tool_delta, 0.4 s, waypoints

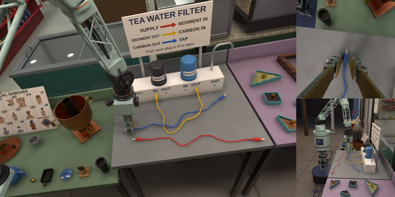R -221 802 592, -11 99 -1, -4 1 100, 28. Camera 832, -11 71 69, 99 15 0

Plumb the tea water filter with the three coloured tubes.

R499500504500500500500
